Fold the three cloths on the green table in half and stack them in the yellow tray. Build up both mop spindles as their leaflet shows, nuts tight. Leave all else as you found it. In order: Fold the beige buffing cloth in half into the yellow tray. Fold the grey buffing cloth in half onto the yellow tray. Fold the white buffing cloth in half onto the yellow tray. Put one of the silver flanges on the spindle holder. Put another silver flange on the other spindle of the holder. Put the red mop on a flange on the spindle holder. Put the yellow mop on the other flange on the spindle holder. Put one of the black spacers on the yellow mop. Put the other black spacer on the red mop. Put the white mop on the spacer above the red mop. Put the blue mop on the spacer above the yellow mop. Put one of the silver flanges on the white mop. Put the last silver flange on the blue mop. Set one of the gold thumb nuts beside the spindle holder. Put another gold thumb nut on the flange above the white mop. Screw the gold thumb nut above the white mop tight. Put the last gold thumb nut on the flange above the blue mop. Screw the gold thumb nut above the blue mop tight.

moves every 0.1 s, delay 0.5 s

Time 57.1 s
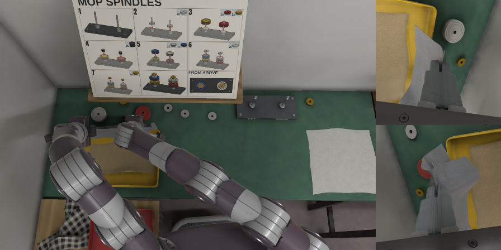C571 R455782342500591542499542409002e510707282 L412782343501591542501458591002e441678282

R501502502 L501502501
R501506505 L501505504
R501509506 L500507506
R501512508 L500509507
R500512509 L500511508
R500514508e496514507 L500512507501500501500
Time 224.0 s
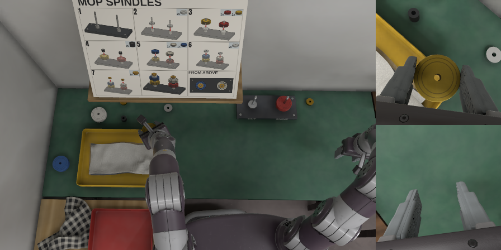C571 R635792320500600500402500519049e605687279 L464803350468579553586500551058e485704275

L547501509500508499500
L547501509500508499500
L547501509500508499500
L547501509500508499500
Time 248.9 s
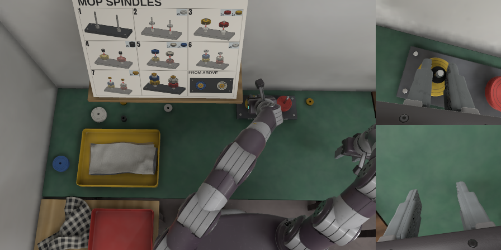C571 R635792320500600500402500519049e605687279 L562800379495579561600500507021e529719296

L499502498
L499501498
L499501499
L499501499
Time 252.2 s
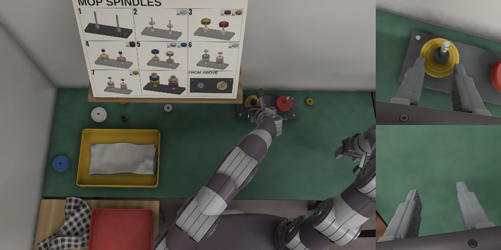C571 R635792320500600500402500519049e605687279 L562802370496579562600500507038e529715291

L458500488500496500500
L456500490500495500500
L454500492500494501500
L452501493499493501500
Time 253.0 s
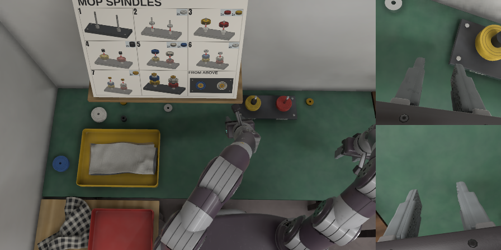C571 R635792320500600500402500519049e605687279 L539802358493579561599499513038e517706284

L446501497500490500500
L445500497500490500500
L445500497500491501500
L445500497500491501500
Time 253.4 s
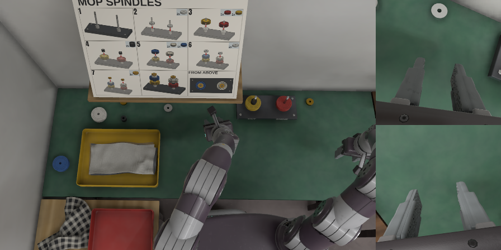C571 R635792320500600500402500519049e605687279 L516803357485579560597499525038e505704281

L448501498500490501500
L450501500500491501500
L454502502500492501500
L457502504501493500500
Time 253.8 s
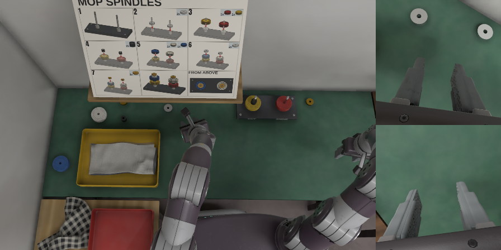C571 R635792320500600500402500519049e605687279 L496803356479579557593499536038e498704281

L462503507501493500500
L465504509500494501500
L467504511500495501500
L469505511500495501500
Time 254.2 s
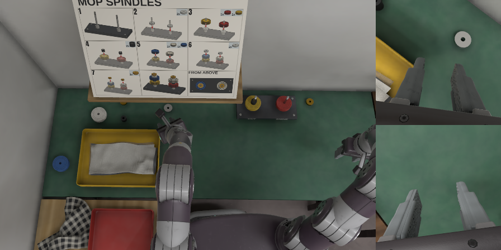C571 R635792320500600500402500519049e605687279 L472804356470579553587500549038e488705282

L469504511501495500500
L469504510501495500500
L469504510501495501500
L471504511500495501500
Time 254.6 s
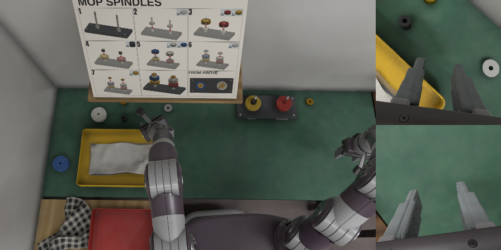C571 R635792320500600500402500519049e605687279 L458806358466579551583500556038e483707285

L475503509500496500500
L480502507501497500500
L486501504
L492500502500499501500
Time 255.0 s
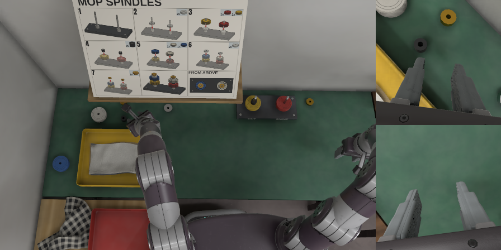C571 R635792320500600500402500519049e605687279 L443808363462579548579500562038e475711292

L496499501
hold
L499499500
hold
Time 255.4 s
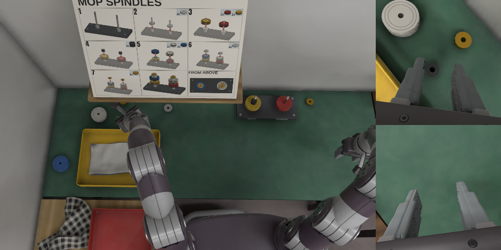C571 R635792320500600500402500519049e605687279 L433810367460579546575500566038e471714296

hold
L500500499
L500501499500502500497
L500502499500504500500
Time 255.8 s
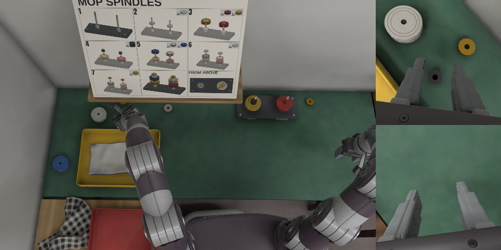C571 R635792320500600500402500519049e605687279 L432810368459579546575500566038e471714297

L500504499500504499500
L500505499500505499500
L500505499501505500497
L499504499501504500500
L499504499
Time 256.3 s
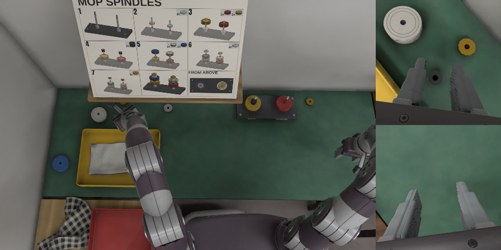C571 R635792320500600500402500519049e605687279 L432811368460579547577501564035e470715296

L500505499500501500500
L500504500
L500504500
L500504499
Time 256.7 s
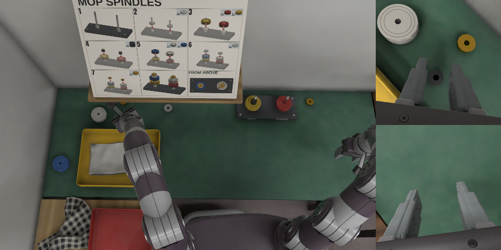C571 R635792320500600500402500519049e605687279 L432813368463579549580500560032e469716295

L500504498
L500504499
L500503499
L500502499
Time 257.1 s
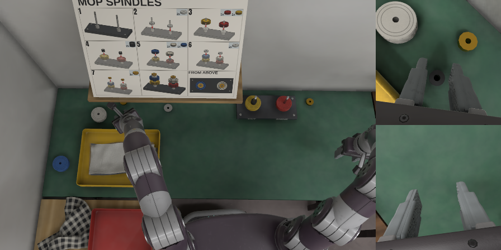C571 R635792320500600500402500519049e605687279 L432815368464579550581500559032e469718295

hold
L500500499
hold
hold
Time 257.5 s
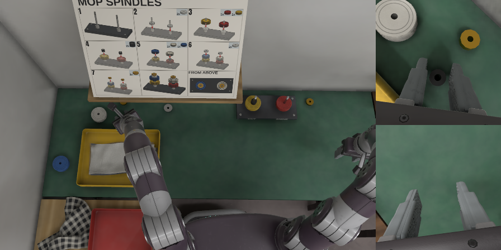C571 R635792320500600500402500519049e605687279 L432818368464579550581500559032e469721295

hold
hold
hold
L500499499500500500468
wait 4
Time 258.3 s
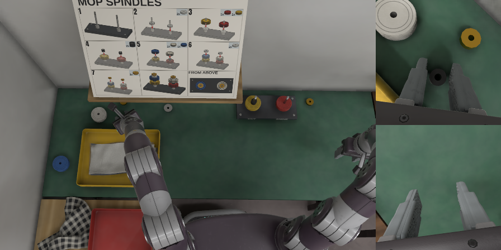C571 R635792320500600500402500519049e605687279 L432818368464579550581500559032e469721295

hold
L500498499
L500496499
L500493500
L501490499
L503487499
L506486498500501500500
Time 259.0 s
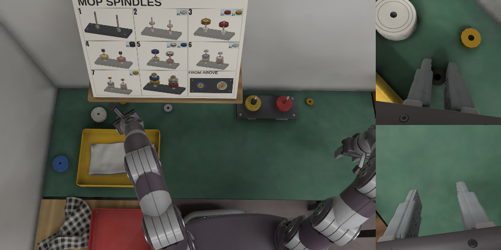C571 R635792320500600500402500519049e605687279 L432818368464579550581500559021e469721295

L511486498500502500500
L517487497500502500500
L524489496500503500500
L530491495500504500500
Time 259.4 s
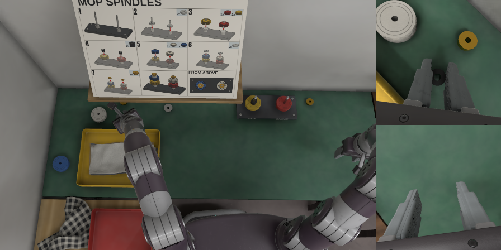C571 R635792320500600500402500519049e605687279 L432815368464579550581500559021e469719295

L534493494500505499500
L536493494500505499500
L538494494500505500500
L540495493500506500500
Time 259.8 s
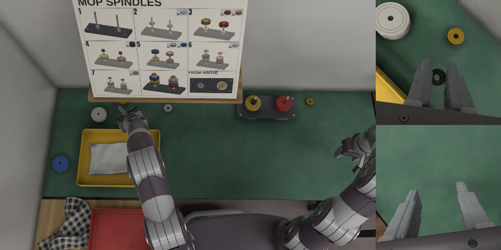C571 R635792320500600500402500519049e605687279 L438809367465579551582500557021e472714293

L542496493499507500500
L544496493500507499500
L547497493500507499500
L548497493500508499500
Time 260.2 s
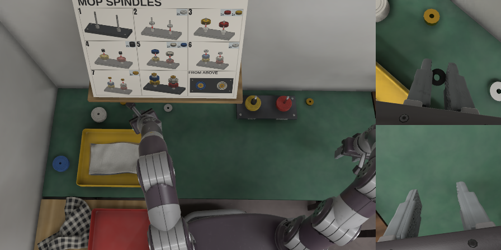C571 R635792320500600500402500519049e605687279 L452806365469579553586500551021e478710289

L548497493499509500500
L548497494500508500500
L548498496500508499500
L548498498500508499500
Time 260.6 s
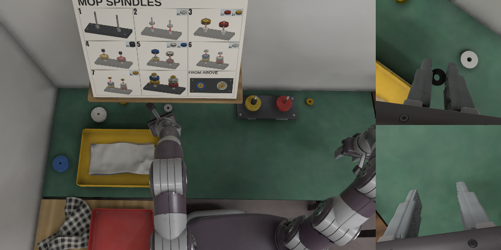C571 R635792320500600500402500519049e605687279 L471805362474579556590500543021e486707285

L547498499500508499500
L547498499500508499500
L547498500500508499500
L547498500500508500500
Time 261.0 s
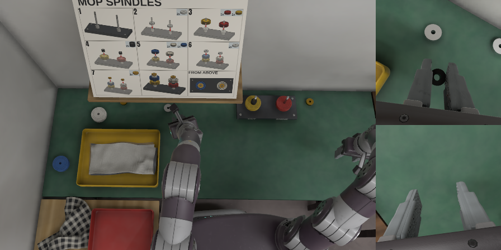C571 R635792320500600500402500519049e605687279 L491804360480579558595501532021e494706282

L547498500500508500500
L547498500500508499500
L546496500500507499500
L544494500501506499500
